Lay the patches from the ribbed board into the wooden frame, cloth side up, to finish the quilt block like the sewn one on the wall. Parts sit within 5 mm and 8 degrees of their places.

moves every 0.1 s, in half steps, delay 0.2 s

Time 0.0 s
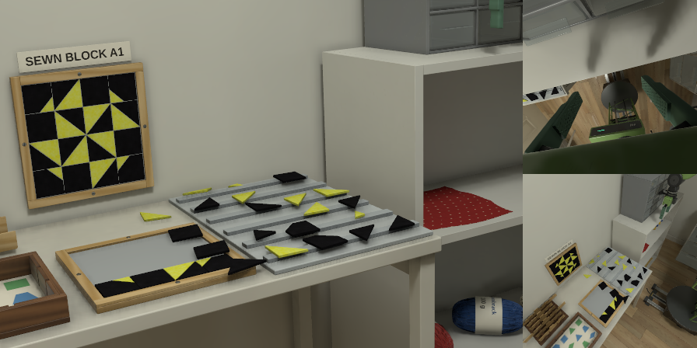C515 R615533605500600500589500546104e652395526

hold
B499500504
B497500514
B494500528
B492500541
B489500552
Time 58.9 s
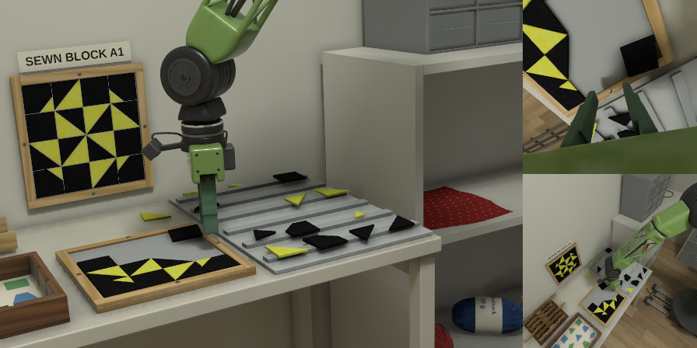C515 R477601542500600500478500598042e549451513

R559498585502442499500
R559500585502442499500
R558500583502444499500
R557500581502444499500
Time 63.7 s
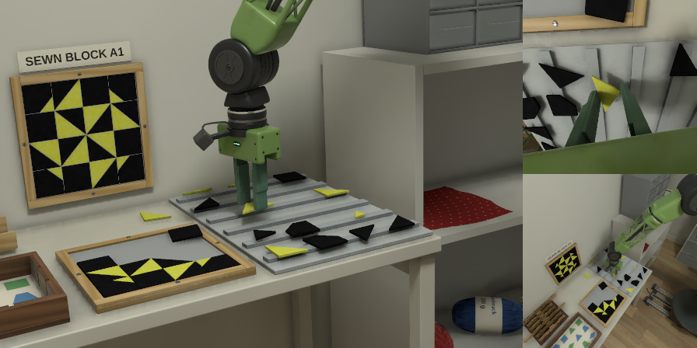C515 R492602565500600500436500577034e557451528

R463500453498536501500
R465498452500538500500
R464500451500538500500
R462500451500536500500
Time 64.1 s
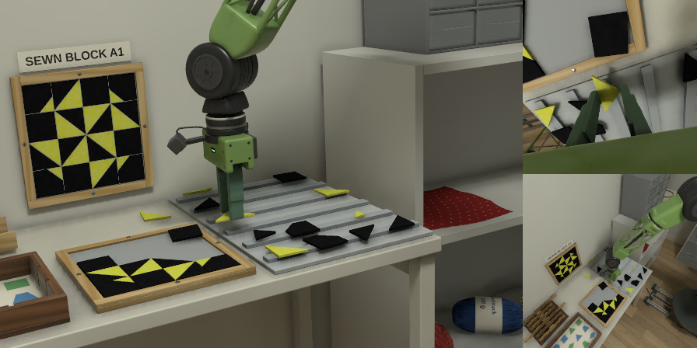C515 R483602554500600500464500593034e553452521

R463500453500536500500
R465500452500536500500
R465502452498536501500
R463500453498536501500
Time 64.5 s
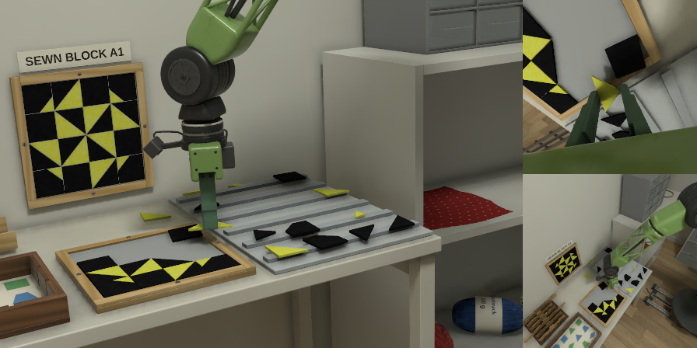C515 R475602543500600500492500600034e548453514

R464500455500536500500
R470502459500530500500
R475504470501524502500
R484504479501516502500
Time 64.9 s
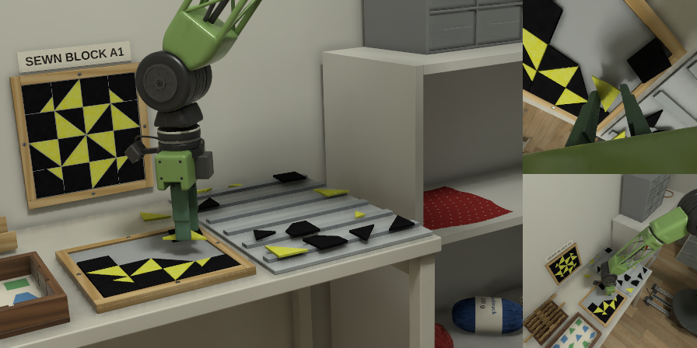C515 R467602533500600500520500598034e544455507

R490506487500510500500
R496506495
R500508500
hold
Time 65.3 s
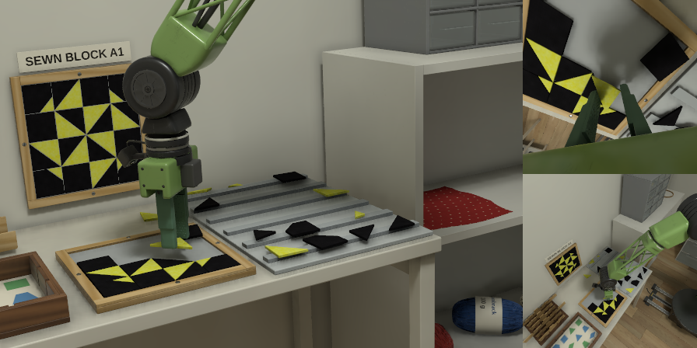C515 R464603529500600500531500595034e541457504

R500504500
hold
hold
hold
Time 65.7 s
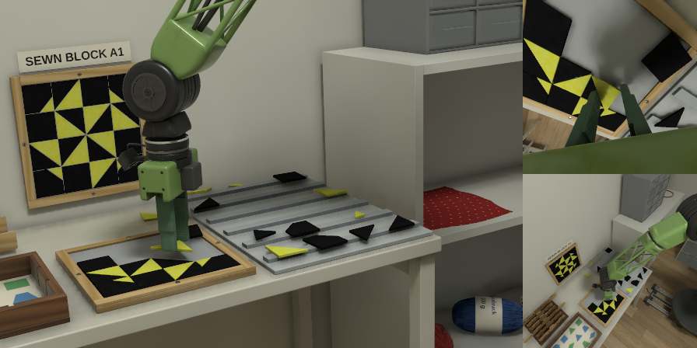C515 R464604528500600500530500595034e541458504

R500504500
R500510500
R500512500
R500510500
R500508500
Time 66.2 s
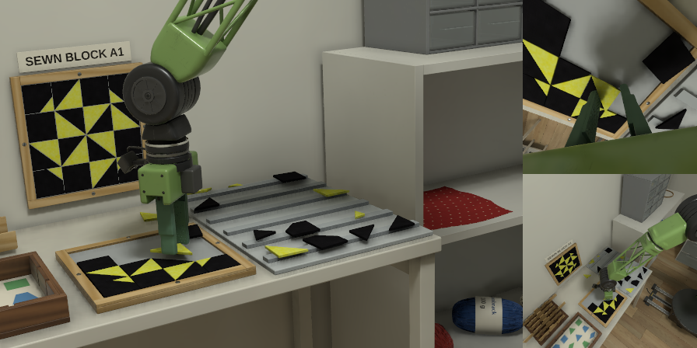C515 R464605528500600500530500595034e540458504

R500508500
hold
R502502499
R501500497
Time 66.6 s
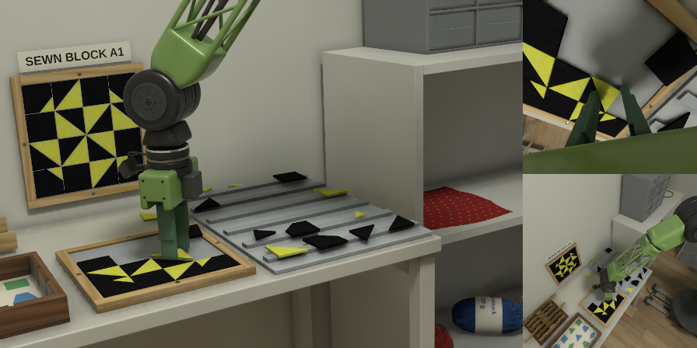C515 R464607528500600500530500595034e539460505

R500500496
hold
hold
hold
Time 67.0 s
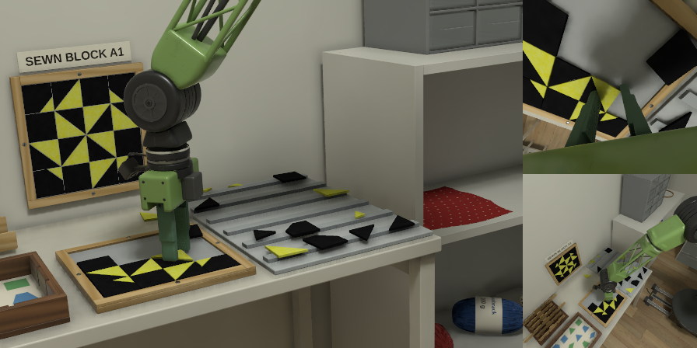C515 R464607528500600500530500595034e539460504

R500500500500500500510
R500500500500500500503
R500494500
R499486498
R501478502500498500520
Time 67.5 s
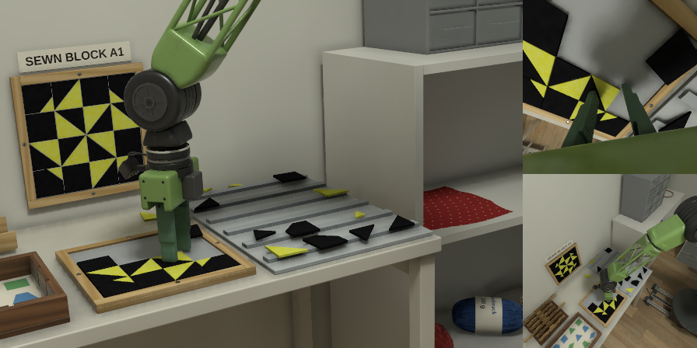C515 R464607528500600500530500595037e539459504

R502476508500496500500
R502480519501488497500
R503486536503476497500
R505492555503464497500
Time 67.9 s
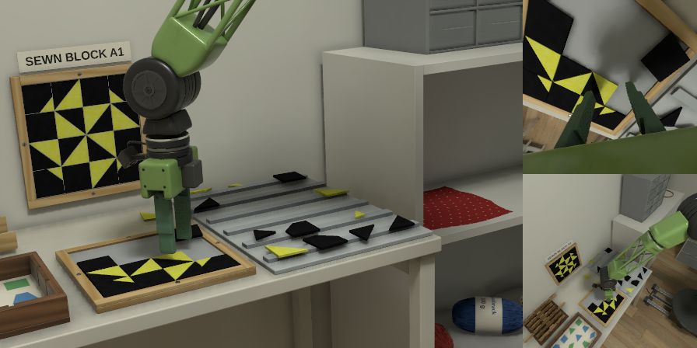C515 R464602529500600500528500596057e541457504

R508496569502456495500
R507498572503454492500
R507500567503456492500
R505500553502464495500
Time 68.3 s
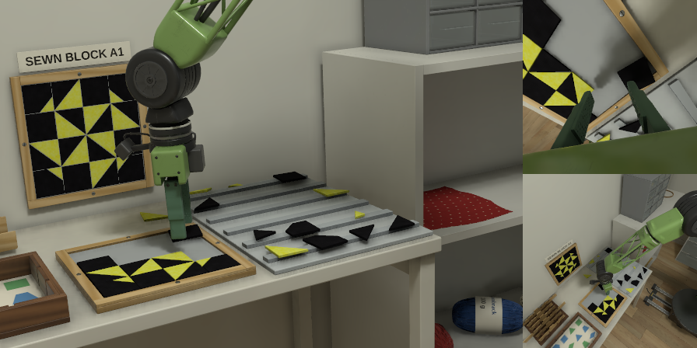C515 R465601542504600503499498600057e542458510

R503500536501476497500
R502500519501488497500
R501500506
R501500502500498500500
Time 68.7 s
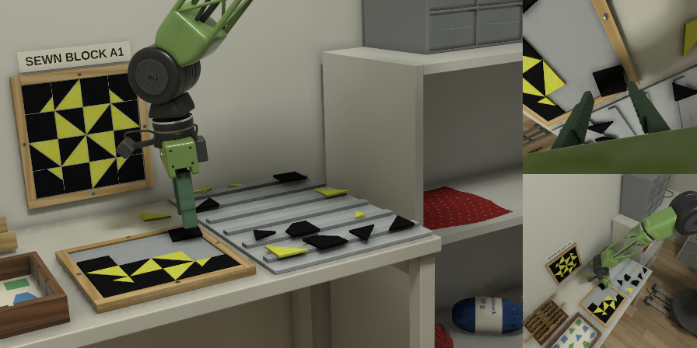C515 R466601552506600505475497597057e543461516

hold
hold
hold
R500506500
R500514500
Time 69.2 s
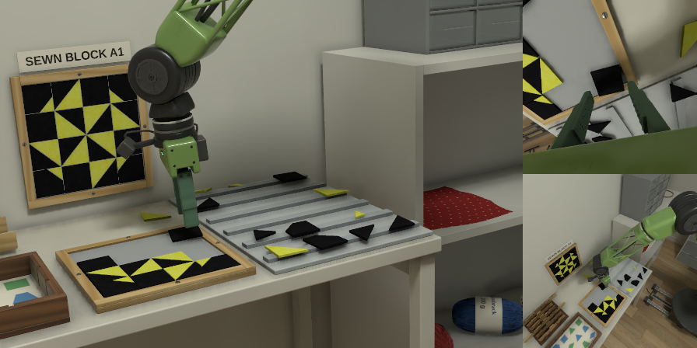C515 R466601553507600505474497597057e543461516

R500518500499502498500
R502518499
R502518499
R500514500
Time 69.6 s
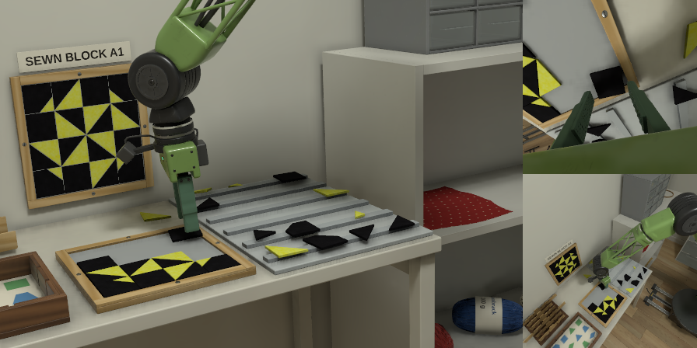C515 R466603553507600505475497597057e542463517

R501508502
hold
R500500500
R499502498500500500488
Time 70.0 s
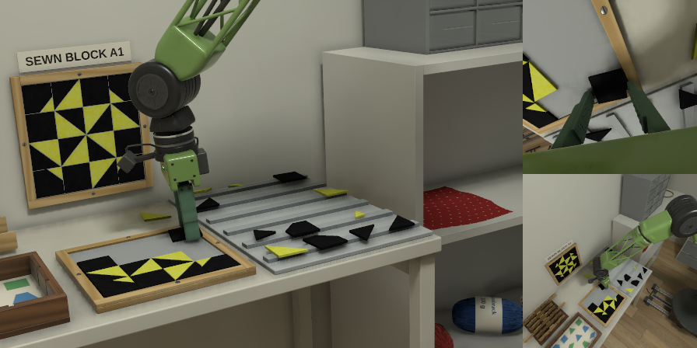C515 R467606553507600504475498597057e540465517

hold
hold
hold
hold
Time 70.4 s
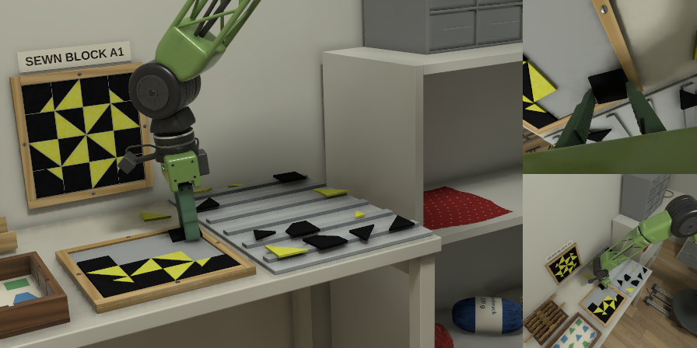C515 R467606552507600504475498597050e540465517

R500500500500500500495
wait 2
R500492500
R502484499
R504482494500498500500
R508484483498494501500
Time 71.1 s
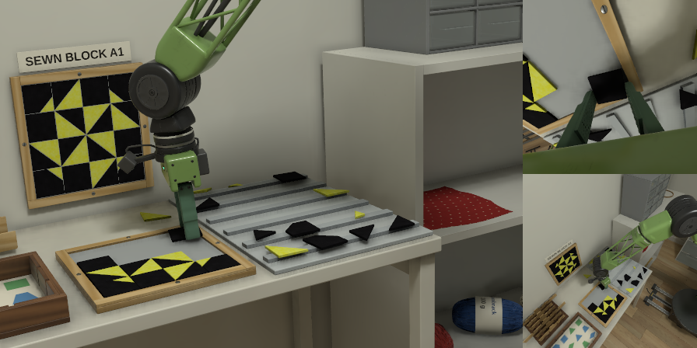C515 R467606553507600504475498597049e541464517

R515490460497488503500
R523494441496482506500
R528498428494478507500
R531500428494478507500
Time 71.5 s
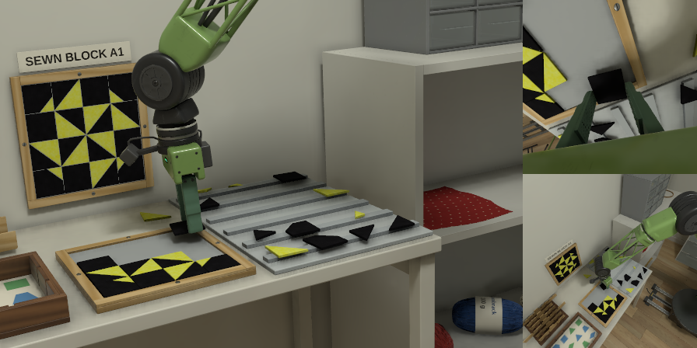C515 R468603550507600504472498596049e543460515

R524502443496482506500
R516502462497488503500
R507504481
R502502495
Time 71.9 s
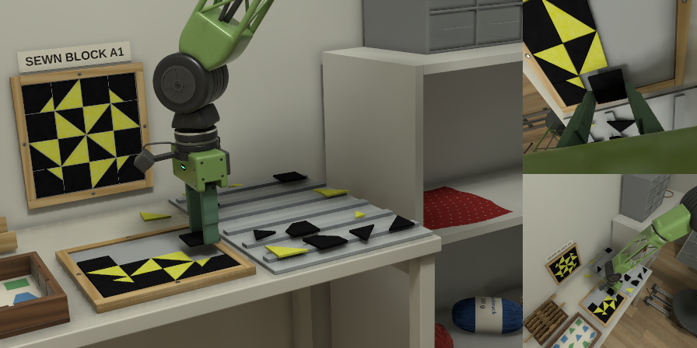C515 R474602535501600501457499590049e546452507

R500502500
hold
hold
R500500500
